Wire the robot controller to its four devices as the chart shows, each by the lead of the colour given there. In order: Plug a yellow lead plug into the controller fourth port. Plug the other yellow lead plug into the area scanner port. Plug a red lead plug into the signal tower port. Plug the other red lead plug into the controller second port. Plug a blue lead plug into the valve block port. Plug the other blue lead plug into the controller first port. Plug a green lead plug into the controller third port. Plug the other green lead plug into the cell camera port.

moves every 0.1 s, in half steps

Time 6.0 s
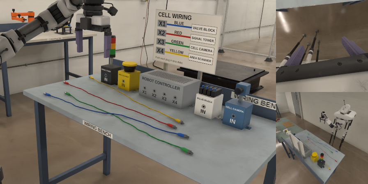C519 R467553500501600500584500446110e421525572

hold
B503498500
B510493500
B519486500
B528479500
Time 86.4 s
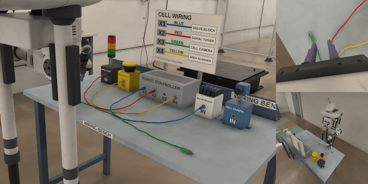C519 R422623646476590536583500556032e370563562

R430532499500468500500e486516488
R445530498500474500500e493514490
R466516498500484500500
R485506498
hold
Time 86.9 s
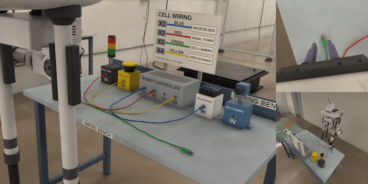C519 R409629646470590530570500571032e367566559

hold
hold
hold
R503498501
hold
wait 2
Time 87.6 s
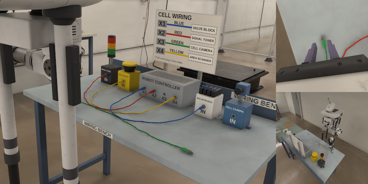C519 R410629646470590531571500571032e367566559

R498520501500498500500
R499542503
R501550504
R501548502
R500538500e503514501
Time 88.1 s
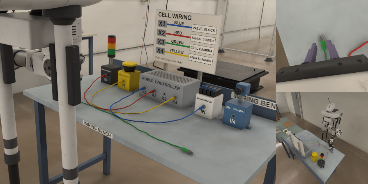C519 R409640646469590530570500572032e368572560

R500530500
R500516500
hold
hold
R500500500500500500468
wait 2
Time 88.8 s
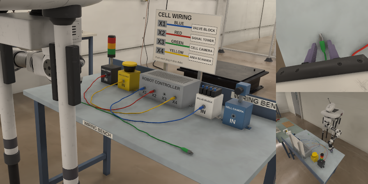C519 R409643646469590530570500572032e369573560

hold
hold
hold
R500496500
R500476500500504500500
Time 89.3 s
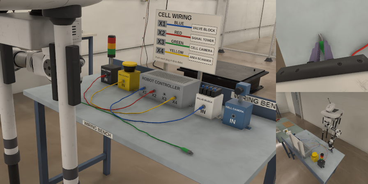C519 R409642646469590530570500571013e369573560

R502456499500510500500
R504448501500520500500
R509450501500532500500e486464483
R516452499500536500500
R524454497500536500500
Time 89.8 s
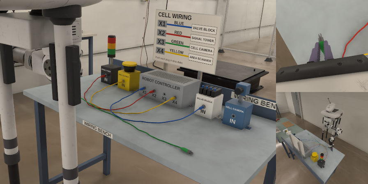C519 R412628646478590537586500552013e365565557

R534462494500536500500
R541468491500538500500
R545478490500538500500e496486495
R549486489500536500500e499490498
R553494488499536498500e501496502
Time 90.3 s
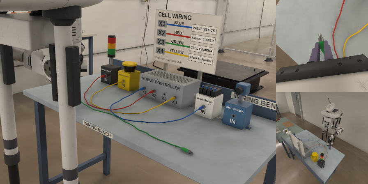C519 R424622643491590542598501519013e364561555

R553496488499536498500
R555498487500538500500
R555502487500538500500
R555500487500536500500
R552500486499536498500e504498507
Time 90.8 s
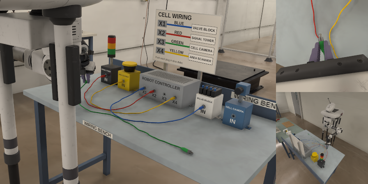C519 R439622640507590542599500484013e365562556

R552500486499536498500
R554500485500536500500
R554500485500538500500
R552498486500538500500
R552498486502536499500e511502515
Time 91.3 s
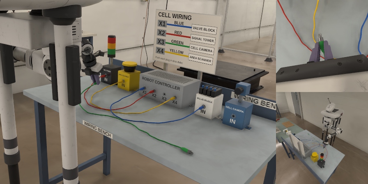C519 R454621636521590537587501450013e367563559

R554500485499534498500e514502517
R564500482499528498500e520502525
R575500479500522500500e530500535
R586500475500512500500e543498545
R597500474e554498552
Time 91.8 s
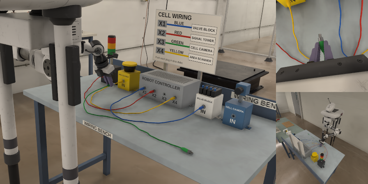C519 R474622630528590532575500434013e375563567

R603500474e564498557
R602500472e570498556
R602500472e577500553
R602500472e581500550
R602498472e584500547
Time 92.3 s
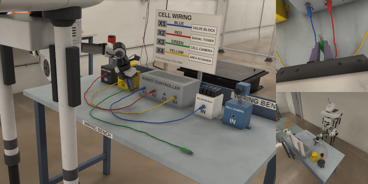C519 R503621622528590532575500434013e394563582

R600500473e588498541
R600506477
R597510482
R582520495
R565530507
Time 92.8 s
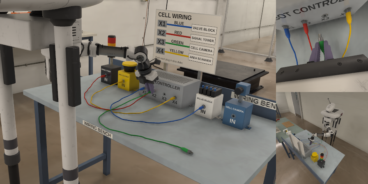C519 R528625618528590532575500434013e418565592

R545534515e549514508
R529532518
R512518513
R503506503
hold
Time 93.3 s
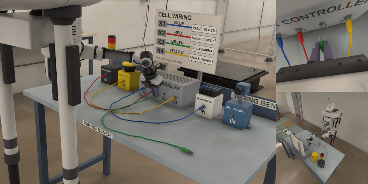C519 R533630621529590532575500434013e425568593

hold
hold
hold
R511502501
R520502504
R523502505
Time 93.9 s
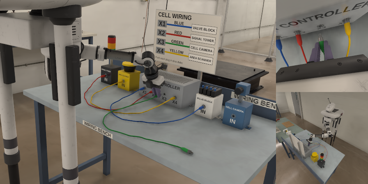C519 R536631621529590532575500434013e427568593

R521502506
R515502508
R512500511
R510498512
R509500510
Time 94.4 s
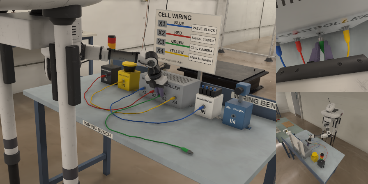C519 R539631624529590532575500434013e432569593

R509500508
R509500510
R510500512
R511500513
R511500515
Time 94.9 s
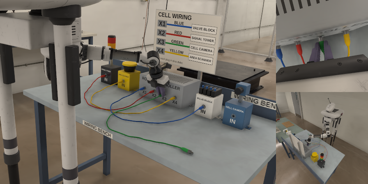C519 R541631625528591532575500434013e434569594

R514500517
hold
hold
R501500504e498492501
R497500499
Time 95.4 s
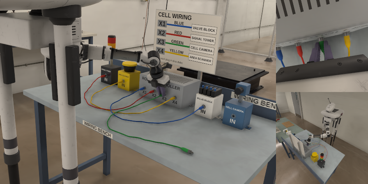C519 R542631626528590532575500434013e435569594

R497500497
R497500497
hold
hold
R500500500500500500500
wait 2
